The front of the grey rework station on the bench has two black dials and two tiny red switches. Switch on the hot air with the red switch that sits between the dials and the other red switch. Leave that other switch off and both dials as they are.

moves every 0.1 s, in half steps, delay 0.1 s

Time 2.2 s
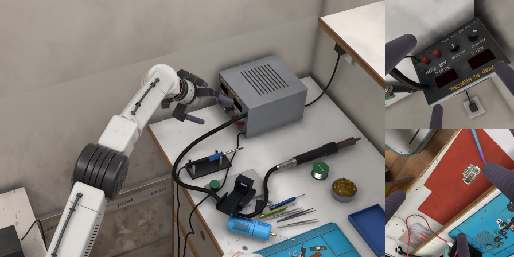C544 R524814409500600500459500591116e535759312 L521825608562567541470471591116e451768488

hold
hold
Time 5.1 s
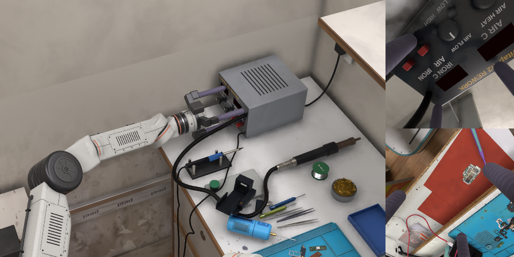C544 R524814409500600500459500591116e535759312 L536830610590503544463450579116e419797510

L500490497
L498488496
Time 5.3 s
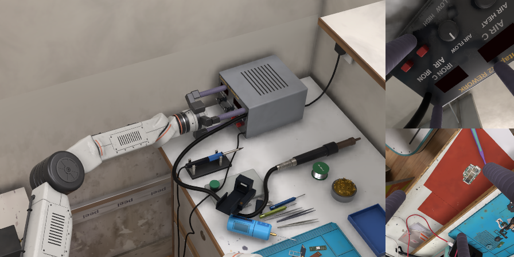C544 R524814409500600500459500591116e535759312 L537830611590503544463450579116e419797510

L500484497
L500482497
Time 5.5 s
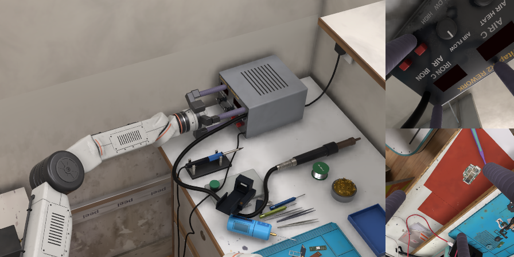C544 R524814409500600500459500591116e535759312 L537829611590503544463450579116e419797510

L500480497
L501480496
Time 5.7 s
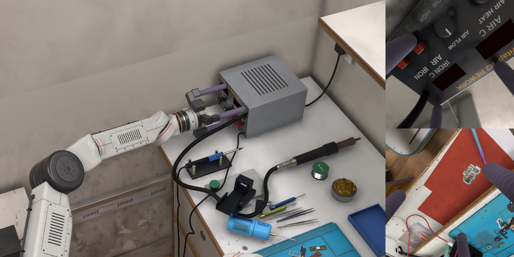C544 R524815409500600500459500591116e535759312 L537828611590503544463451579116e419796510

L501484496
L500488497
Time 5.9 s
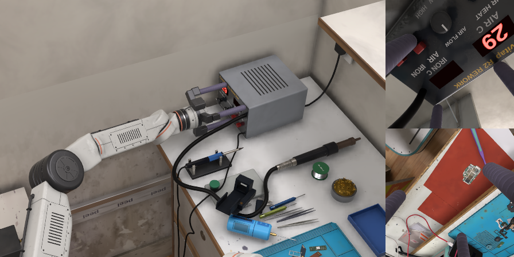C544 R524814409500600500459500591116e535759312 L537827611590504544463450579116e419795510

hold
hold
